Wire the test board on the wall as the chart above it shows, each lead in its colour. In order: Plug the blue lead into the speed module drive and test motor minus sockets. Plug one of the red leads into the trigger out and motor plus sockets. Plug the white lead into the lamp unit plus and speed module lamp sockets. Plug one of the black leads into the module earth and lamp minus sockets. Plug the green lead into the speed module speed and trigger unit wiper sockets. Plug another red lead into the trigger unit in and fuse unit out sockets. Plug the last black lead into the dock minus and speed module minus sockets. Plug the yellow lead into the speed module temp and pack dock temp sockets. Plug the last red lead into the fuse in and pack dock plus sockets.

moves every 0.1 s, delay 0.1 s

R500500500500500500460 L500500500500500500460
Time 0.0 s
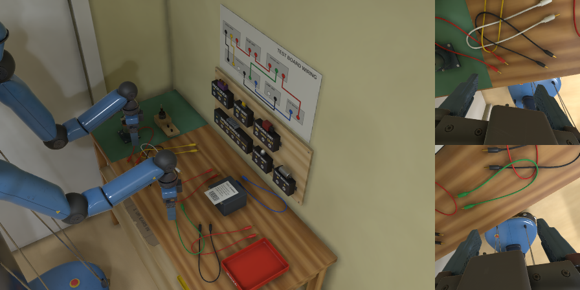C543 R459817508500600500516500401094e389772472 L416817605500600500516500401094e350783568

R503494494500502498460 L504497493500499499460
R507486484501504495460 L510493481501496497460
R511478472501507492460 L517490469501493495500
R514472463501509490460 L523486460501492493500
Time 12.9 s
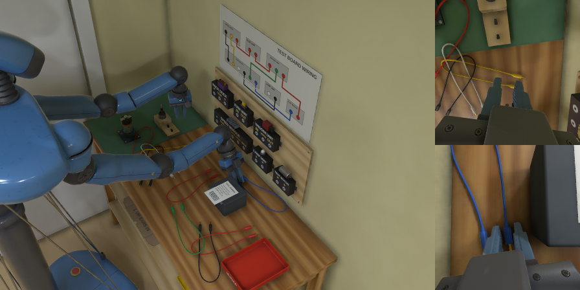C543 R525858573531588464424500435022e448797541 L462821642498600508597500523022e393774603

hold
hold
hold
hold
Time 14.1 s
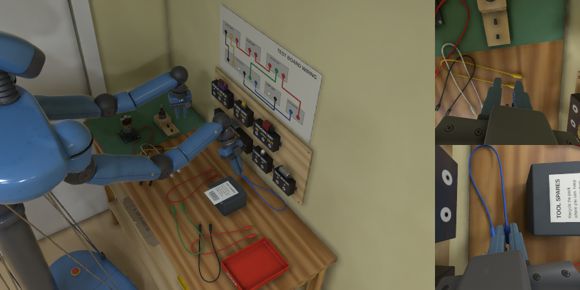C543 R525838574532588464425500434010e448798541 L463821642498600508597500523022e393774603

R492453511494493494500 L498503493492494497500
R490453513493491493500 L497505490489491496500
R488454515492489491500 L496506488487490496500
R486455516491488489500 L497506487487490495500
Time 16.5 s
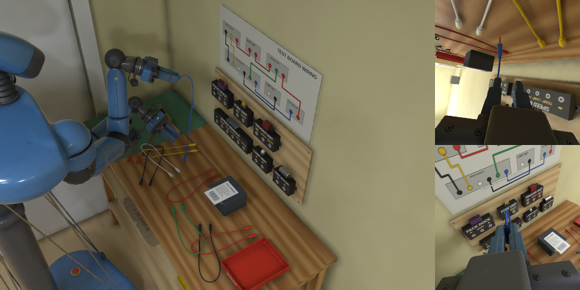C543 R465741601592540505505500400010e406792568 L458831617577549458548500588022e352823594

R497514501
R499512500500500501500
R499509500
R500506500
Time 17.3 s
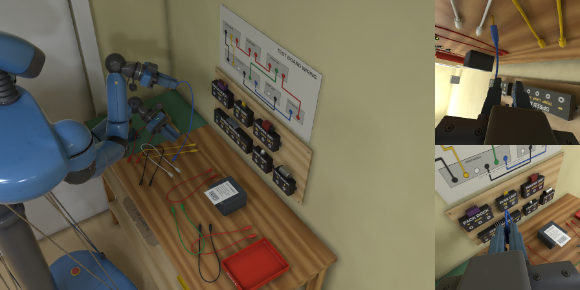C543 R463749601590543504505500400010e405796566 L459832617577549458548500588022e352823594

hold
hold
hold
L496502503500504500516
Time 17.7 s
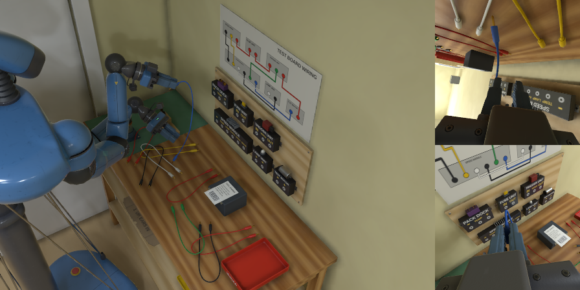C543 R463749601590543504505500400010e405796566 L459832617577549458548500588022e352823594

L491504506501508501500
L486505509501512501500
L483506512501515501500
L482507513500517501500
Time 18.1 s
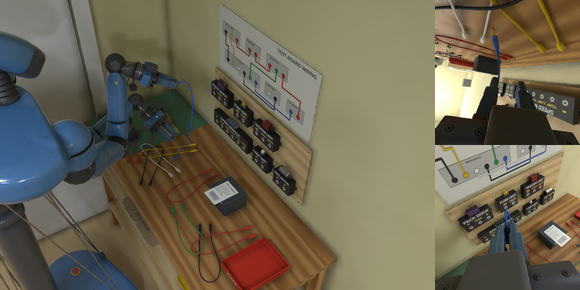C543 R463748601590543504505500400010e405796566 L454834620570550448560500580037e353821598

L482507513500517501500
L481508512501517501500
L482507512501516501500
L485505511501513501500
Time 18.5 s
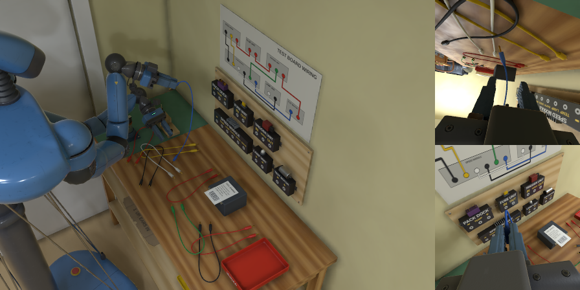C543 R463749601590543504505500400010e405796566 L446837625553551433578500562038e358813608

L488504507501510500500
L493502503501506500500
L498500501
hold
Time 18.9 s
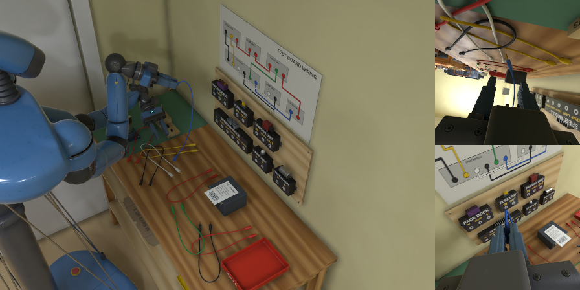C543 R463749601590543504505500400010e405796566 L442839628545552427585500552038e361808613

hold
L501502497502496502500
L501504494504492503500
L500506491505488504500
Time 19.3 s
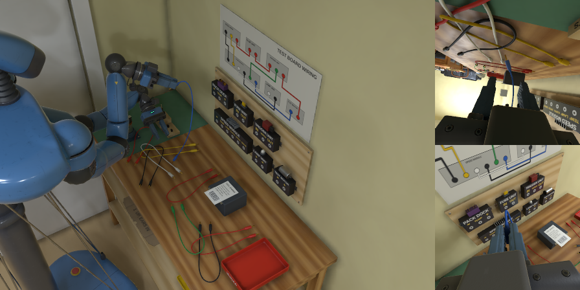C543 R463749601590543504505500400010e405796566 L442839628546554430583500555038e360809612

L500506489506486505500
L500507488507485506500
L501507488507484507500
L500507488506485507500
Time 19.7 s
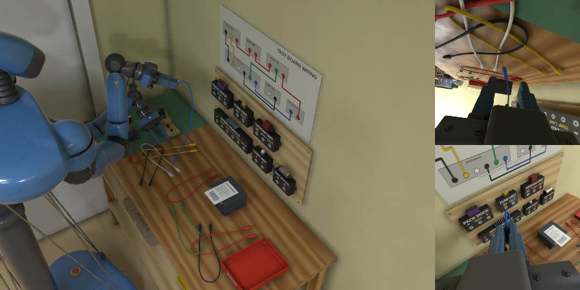C543 R463748601590543504505500400010e405796566 L442842623555564447570500572038e354819602

L500506488505485507500
L499507489505485507500
L499507489505485508500
L499506488504485508500
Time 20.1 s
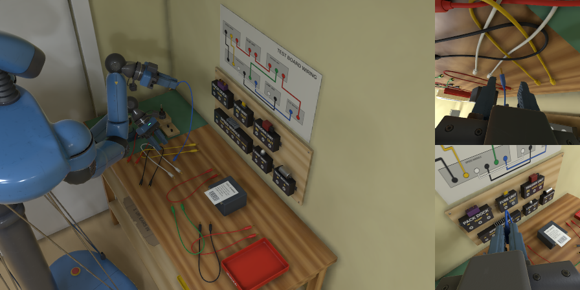C543 R463749601590543504505500400010e405796566 L442845618557574466551500586038e349825592

L499507488503485508500
L502507488503485508500
L507507488503487508500
L516508489502491506500
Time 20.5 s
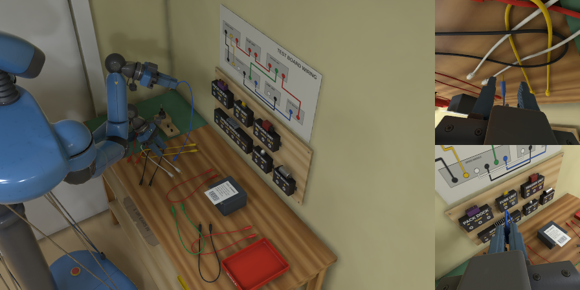C543 R463748601590543504505500400010e405796566 L443848613554583483530500595038e347828585

L523509490501495503500
L524507493
L520505495
L515503497
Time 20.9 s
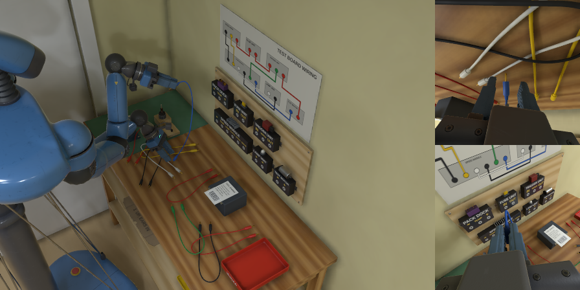C543 R463749601590543504505500400010e405796566 L451852609551585488524500597038e352826583

L510502497
L505500498
hold
hold
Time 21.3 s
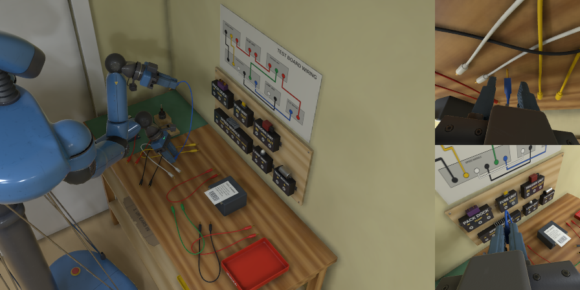C543 R463749601590543504505500400010e405796566 L456853608551585488524500597038e355824584

hold
L500500500500500500462
hold
hold
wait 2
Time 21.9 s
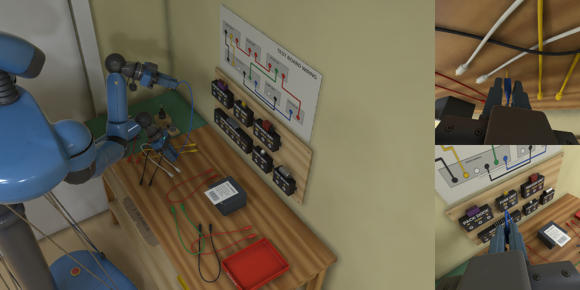C543 R463749601590543504505500400010e405796566 L456853608551585488524500597013e355824584

hold
R500503500500498500500 L500493501
R502508502500493501500 L500481501
R503514504500488503500 L500468501
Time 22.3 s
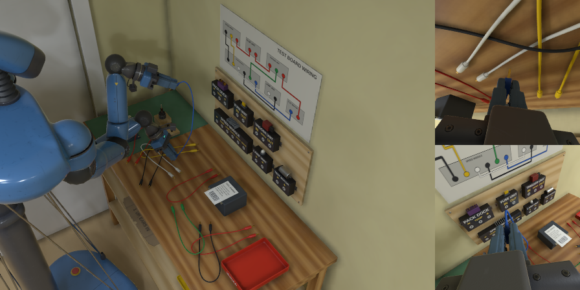C543 R463749601590543505506500400010e405797565 L456852608551585488524500597010e356824584

R504520506499484504500 L500458502
R505522506499482504500 L500457510500502503500
R505523506499482505500 L499464523501505506500
R504523507498482505500 L499478536502507509500
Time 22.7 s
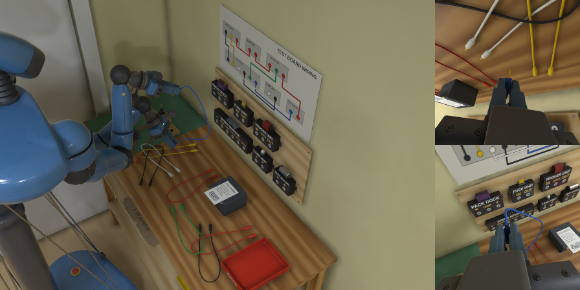C543 R465758604583548528531500405010e409803559 L456833612549586487526500597010e361820587

R504523507498482504500 L498494546503509511500
R504523507498481504500 L498504546505510512500
R504523506497481504500 L497506538506510514500
R503522504497482504500 L496505525507509515500
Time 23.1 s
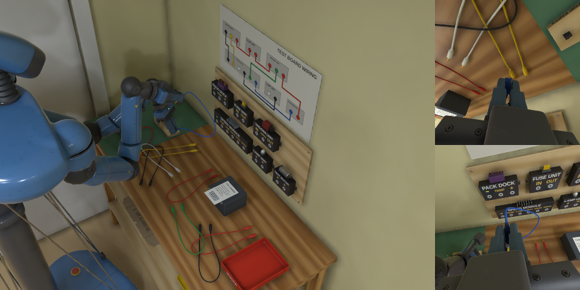C543 R467767607571553545554500416010e415810551 L455831628534593486537500593010e372808599

R503522504497482504500 L496502512508508515500
R503522504497481503500 L496501504508508515500
R502522504497481503500 L496500502508508515500
R502522505497482503500 L496500502509508515500
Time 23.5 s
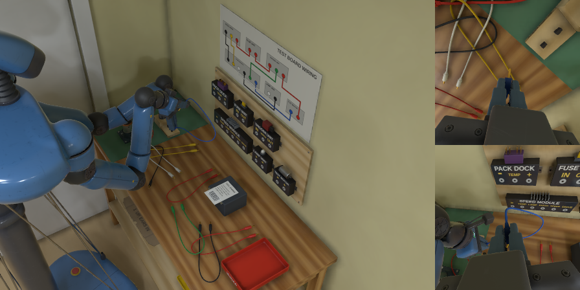C543 R469779609551560562577500436010e421814543 L453833636507600495550500586010e380796602

R502523505496482503500 L497499502510508514500
R503522504496481502500 L496499503510508514500
R503522503496481502500 L495499504510508514500
R502523503496482502500 L493498506510509513500
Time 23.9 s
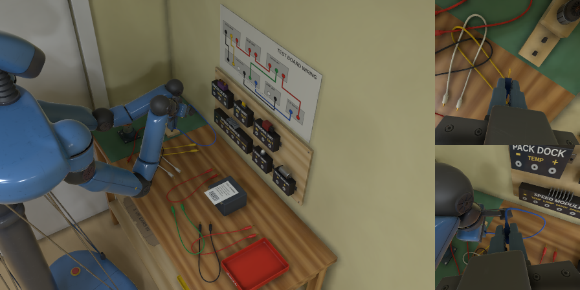C543 R470789611530566569592500461010e426817536 L452833637486598510561500579010e387789599

R502522503496482501500 L489498511510510512500
R502522503495482501500 L485498516510512510500
R502522503495482501500 L480499520510513509500
R503522502495482500500 L476499525509514508500
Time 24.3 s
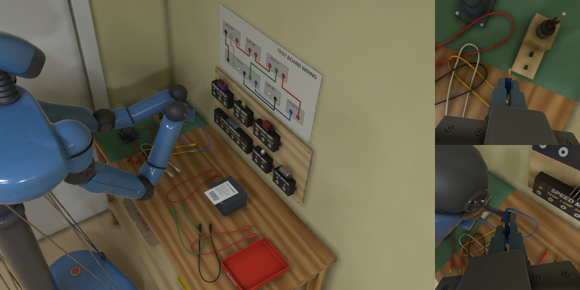C543 R471799612509571570599500487010e430817532 L447832643473592529573500568010e389787596

R503522502496482500500 L473498530509515507500
R503522502496482500500 L470497533508516506500
R503522501495482499500 L468498535508516506500
R503522501495482498500 L467498536508516505500
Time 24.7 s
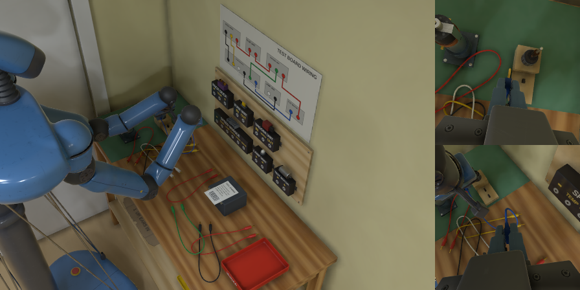C543 R473809613490576565599500515010e434815532 L435831657474584547587500549010e381799596

R503522501496482498500 L468498536508517504500
R504521500496482498500 L469498536508517503500
R504522500495482498500 L469498534508516502500
R504522501496482498500 L475498527507513502500
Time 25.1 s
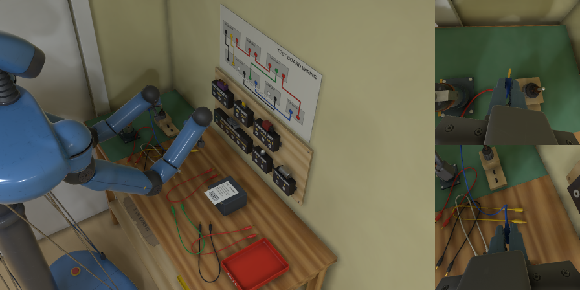C543 R474819614475580554591500542010e438812534 L421830673484577562597500526010e368812597

R504522500496482497500 L485499517505508501500
R505522500496482497500 L494499508
R506522500496482497500
R506523500497482496500
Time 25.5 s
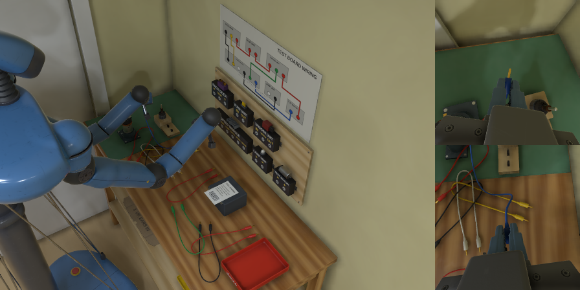C543 R476829614464584540575501566010e442806538 L415830679490573568599500515010e361817597

R505525500497482496500
R504530500498484496500 L500499500500501500500
R504535500499488497500
R503538500499493498500
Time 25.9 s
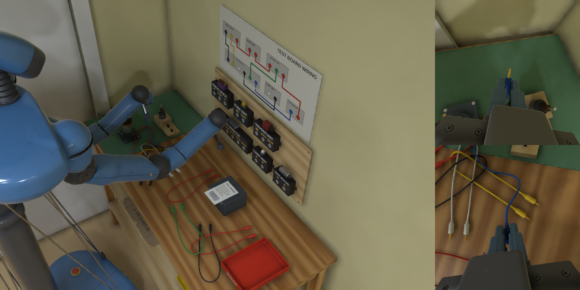C543 R479842614459587527556500583010e445799542 L415830679490573568599500515010e361817597

R501535500
R500528500500499499500
R500518500 L499500499
R500509500
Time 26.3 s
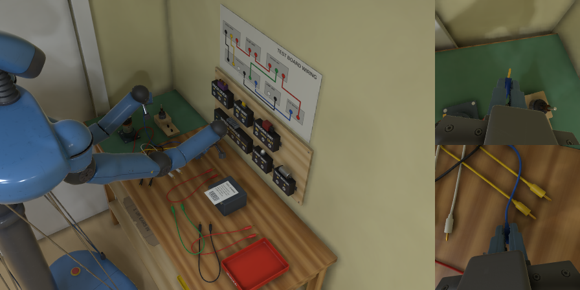C543 R479855614459588525552500585010e446797544 L416830679490573568599500515010e360817597

hold
hold
hold
R500499500500500500530
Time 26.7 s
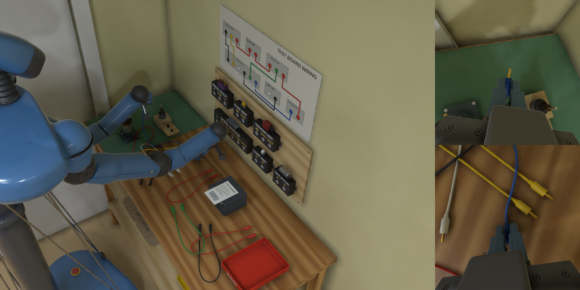C543 R479857614460588525552500585010e446797544 L415830679490573568599500515010e360817597

hold
hold
hold
hold
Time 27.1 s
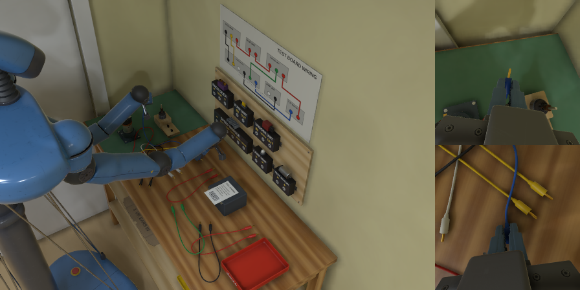C543 R479857614460588525552500585017e446797544 L415830679490573568599500515010e360817597

hold
hold
hold
R499496500501500501500
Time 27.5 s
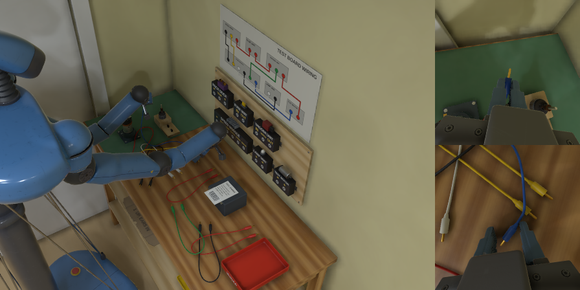C543 R479857614460588525552500585040e446797544 L415830679490573568599500515010e360817597

R499488500502501504500
R499483501503504506500
R499482502504509505500
R499486502503514503500
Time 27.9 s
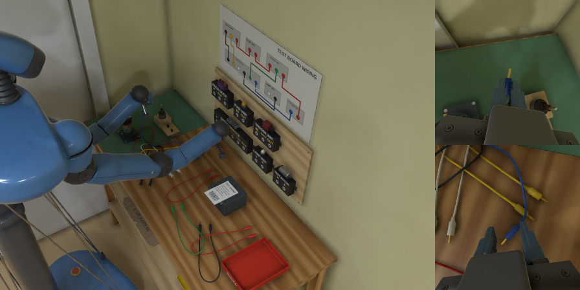C543 R479853615456585528554500584040e447797543 L415830679490573568599500515010e360817597

R500491502501517502500
R500495502500518501500
R500496503500518500500
R501496503500518500500
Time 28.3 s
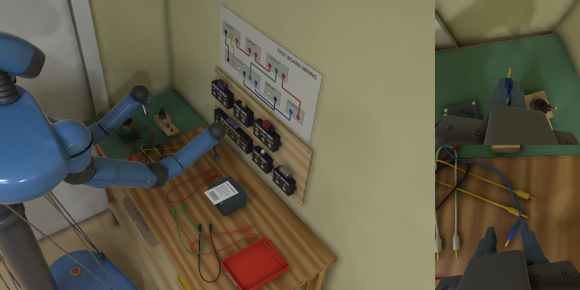C543 R479848616464583542575500566040e443805537 L415830679490573568599500515010e360817597

R501496502499518500500
R501496502499518500500
R501495502500518500500
R501495501500518499500
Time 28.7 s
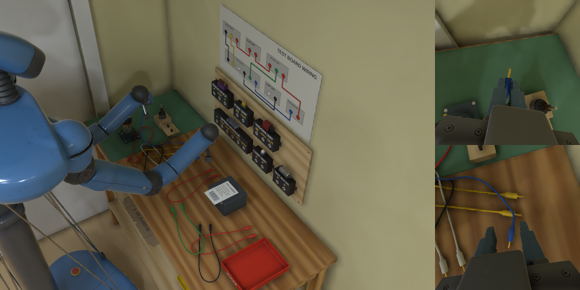C543 R480846617476584549591501543040e437812534 L415830679490573568599500515010e360817597

R501496501500518499500
R501496501500518500500
R501495501499518500500
R501495501499518500500
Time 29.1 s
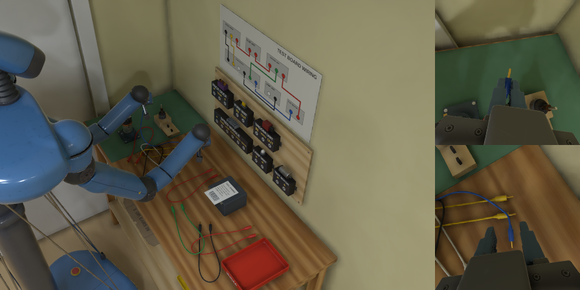C543 R480845617490584553598500519040e432817531 L415830679490573568599500515010e360817597

R501496501500518500500
R501496500500518500500
R502495500500518500500
R501495500499518500500
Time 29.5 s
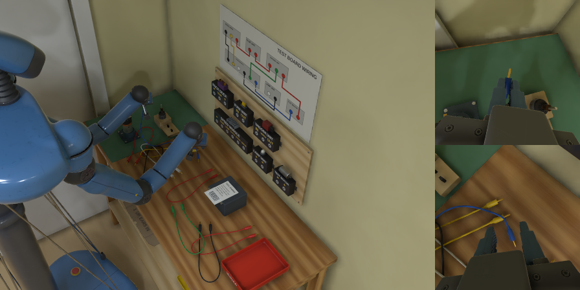C543 R481843617507584553599500488040e428820530 L415830679490573568599500515010e360817597

R501496500499518500500
R501496500500518500500
R501496500500519500500
R501497500500519500500
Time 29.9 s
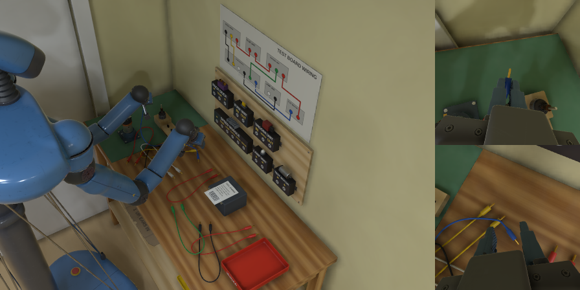C543 R481841617519585550593500464040e424821530 L415830679490573568599500515010e360817597

R501498499500518500500
R501500499500518500500
R501501499500518500500
R500502499500518500500
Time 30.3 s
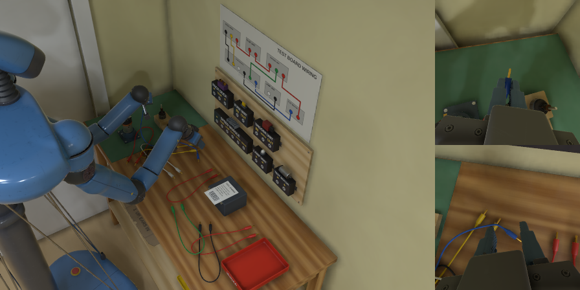C543 R482841617533585541577500437040e421821532 L415830679490573568599500515010e360817597

R500502499500518499500
R500503499500518499500
R501503498501518500500
R501502498501518500500
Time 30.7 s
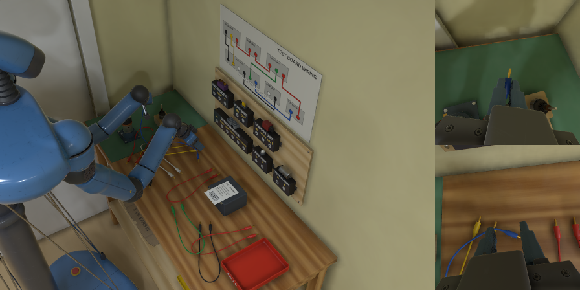C543 R482842617544584530557500418040e419821534 L415830679490573568599500515010e360817597

R500502498500518499500
R499502499500518499500
R500503498500518499500
R500502498500518499500
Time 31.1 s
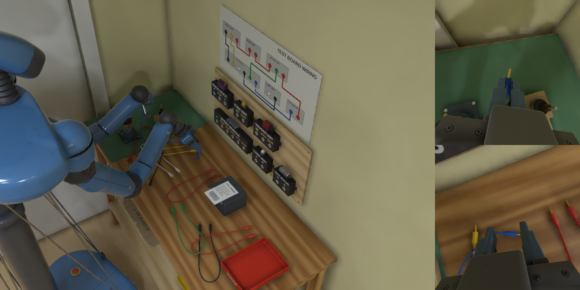C543 R482843616552584518532500405040e417819538 L415830679490573568599500515010e360817597

R499502498500518499500
R499503498500519500500
R499502498500518500500
R499502498500518499500
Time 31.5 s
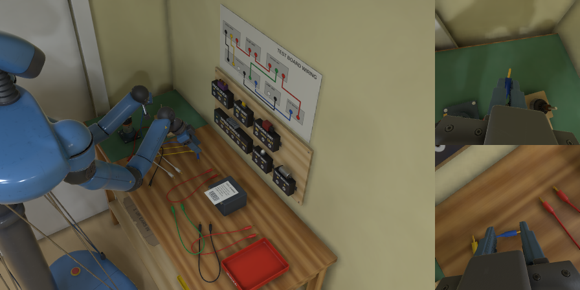C543 R482844615555583502504500400040e417816543 L415830679490573568599500515010e360817597

R499502498500518499500
R498503498500518499500
R498503498500518499500
R498502498500518500500
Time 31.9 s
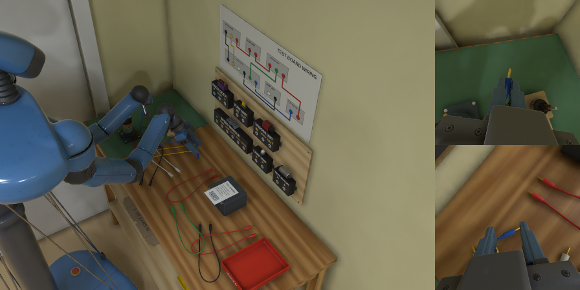C543 R481846614555582487477500403040e418811549 L415830679490573568599500515010e360817597

R498502497500518500500
R498502498500517499500
R498502498500514500500
R499501499500509500500
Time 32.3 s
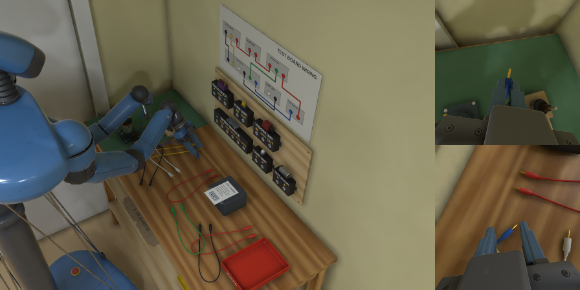C543 R481847613551582472452500412040e420804555 L415830679490573568599500515010e360817597

hold
hold
L500499500
hold
L504494497501501500500
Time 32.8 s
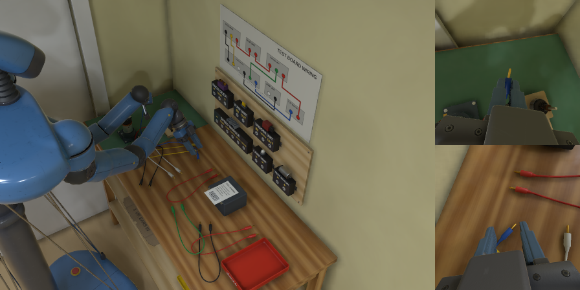C543 R481847613549582470447500415040e421801557 L415830679490573568599500515010e360817597

L511484492502505501500
L519472486504509501500
L525463481505511500500
R500499498501500502500 L527459478506512500500
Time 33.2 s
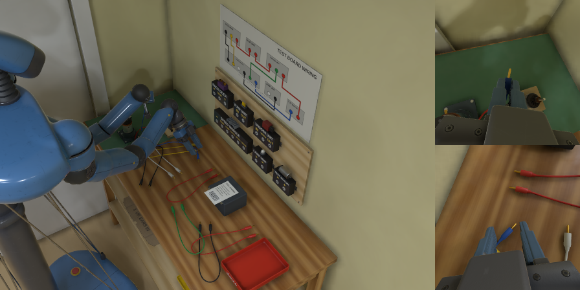C543 R481847613549582470448500415040e421801557 L420823676495571571600500507010e362816596

R501498497502501504500 L528458478506513500500
R502498494505503508500 L529457478506513500500
R503498491508504512500 L529458478506513500500
R504498489509505514500 L530458478506513499500
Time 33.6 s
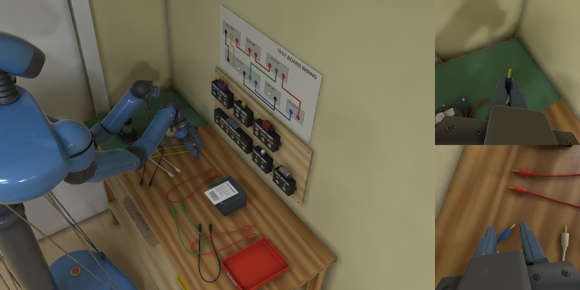C543 R481846612543586472446500416040e423802556 L432805666509564576599500488010e369813592

R505497489510505515500 L530457478506514498500
R504496490511505515500 L529457478506514498500
R504496490511505515500 L529458478506513498500
R504496490511505515500 L529458477506513498500
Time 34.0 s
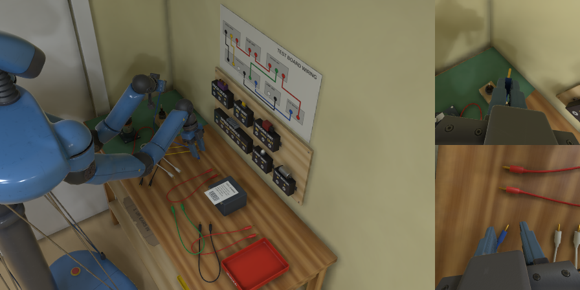C543 R483846608524595483440500420040e429804550 L444789657524558578596500470010e376808589

R504496489511505515500 L529457477505513497500
R504495490511505514500 L529457477505513497500
R505494490512505514500 L529457476505514497500
R505494490512505513500 L529458476506513497500
